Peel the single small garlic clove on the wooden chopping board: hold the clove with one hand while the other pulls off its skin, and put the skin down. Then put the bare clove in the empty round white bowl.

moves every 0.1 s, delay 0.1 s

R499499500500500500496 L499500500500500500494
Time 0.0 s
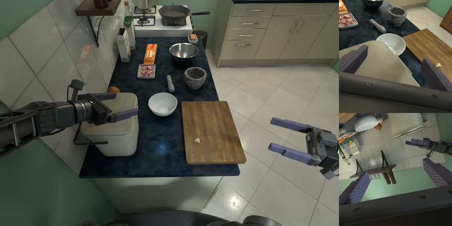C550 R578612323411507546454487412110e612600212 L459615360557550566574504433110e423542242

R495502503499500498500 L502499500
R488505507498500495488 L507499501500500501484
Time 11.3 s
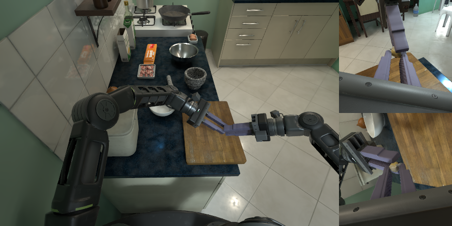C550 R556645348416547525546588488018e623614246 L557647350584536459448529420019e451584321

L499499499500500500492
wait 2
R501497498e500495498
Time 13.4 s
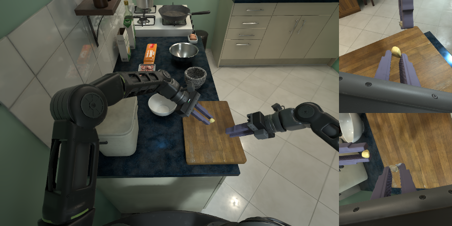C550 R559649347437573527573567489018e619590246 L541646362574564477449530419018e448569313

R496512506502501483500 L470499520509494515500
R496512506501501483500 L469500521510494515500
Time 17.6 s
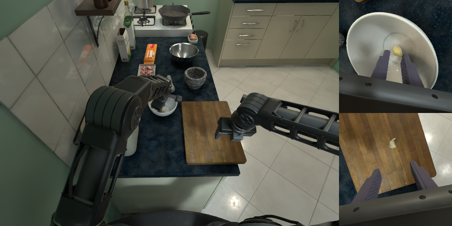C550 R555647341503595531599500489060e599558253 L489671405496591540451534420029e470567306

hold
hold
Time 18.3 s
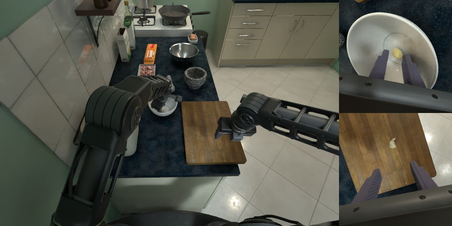C550 R555646341503595531599500489060e599558253 L489671405496591540451534420029e470567306

hold
hold
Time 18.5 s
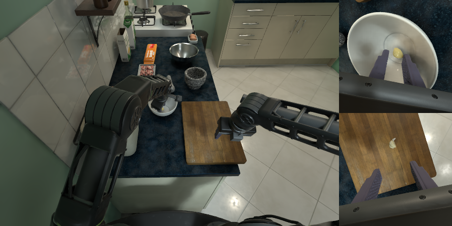C550 R555646341503595531599500489060e599558253 L489670405496591540451534420029e470567306

L499491497
L499480495500500499508
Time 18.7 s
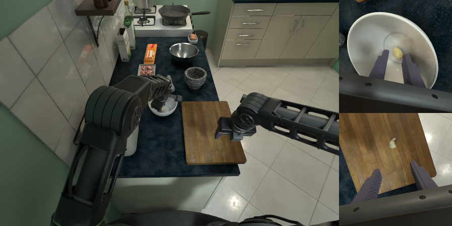C550 R555647341503595531599500489060e599558253 L489670404496591540451533420029e470567306

L499470493
L499463490500500500518
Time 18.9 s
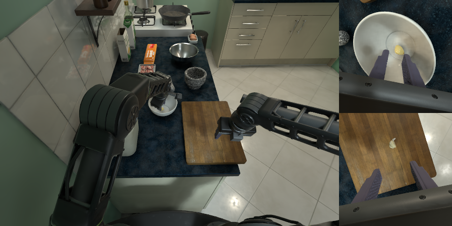C550 R555647341503595531599500489060e599558253 L489665403497591541451534420029e469564304

L498458485
L496456479499500500527
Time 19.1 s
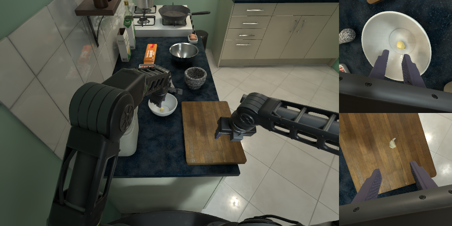C550 R555647341503595531599500489060e599558253 L489656401497591541451534420031e468560301

L494460472499500500500
L492468470500500500515
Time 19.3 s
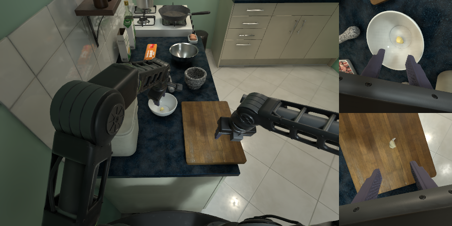C550 R555647341503595531599500489060e599558253 L488646396497591540451534420049e465555296

L493478475
L495486483
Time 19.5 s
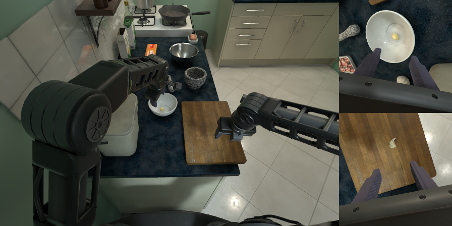C550 R555646341503595531599500489060e599558254 L487640390498591541451535420060e462549289

L497494491
L499498497
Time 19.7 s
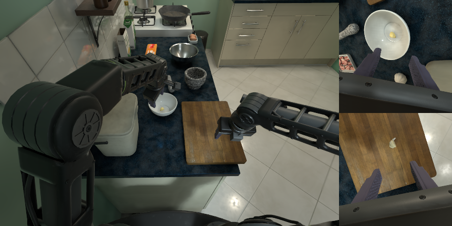C550 R555646341503595531599500489060e599558254 L486638387498591541451534420060e459547286

hold
hold
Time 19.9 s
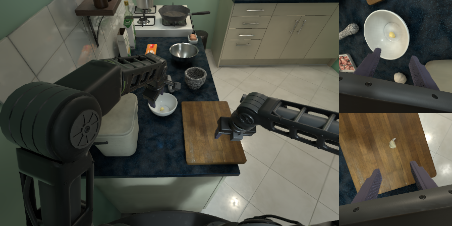C550 R555646341503595531599500489060e599558254 L486638387497591540451534420060e459547285

hold
hold
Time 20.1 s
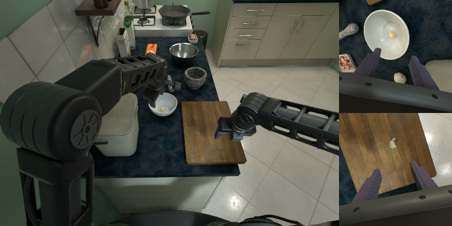C550 R555646341503595531599500489060e599558254 L486638387497591540451534420060e459547285

hold
hold
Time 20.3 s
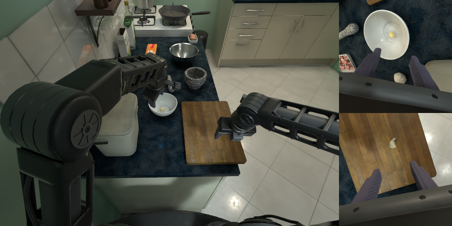C550 R555646341503595531599500489060e599558254 L486638387497591540451534420060e459547285

hold
hold
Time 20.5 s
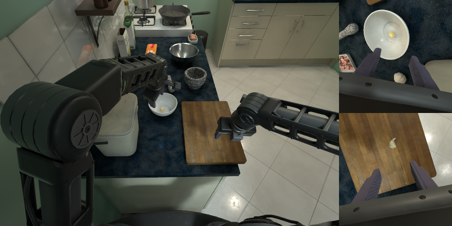C550 R555647341503595531599500489060e599558254 L486638387497591540451534420060e459547285

hold
hold
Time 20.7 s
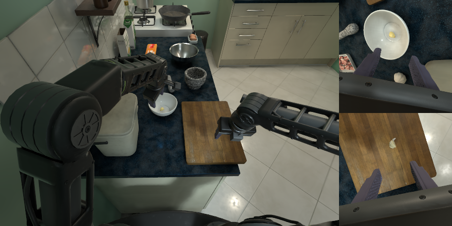C550 R555646341503595531599500489060e599558254 L486638387497591540451534420060e459547285

done
